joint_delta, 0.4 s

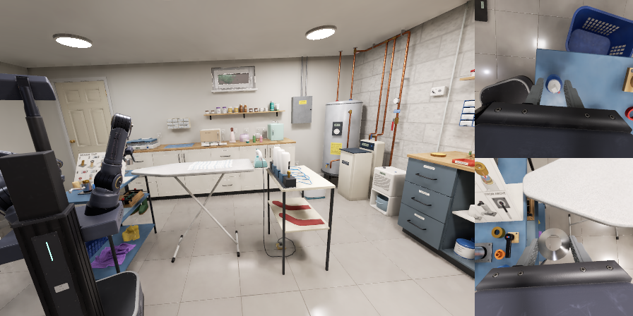R joints 23 1 30 112 135 -47 47, 460 -280 235, 49 -17 -86, -33 -94 0, 57. L joints 24 46 45 98 110 -73 119, 504 221 60, 9 24 -97, 93 -37 0, 38. Torso joints 459. Base. Camera -1174 -454 543, 88 -41 -23, -43 -90 -5

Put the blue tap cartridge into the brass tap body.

R500500500500500500500495 L500501499501498502502462 B500500500
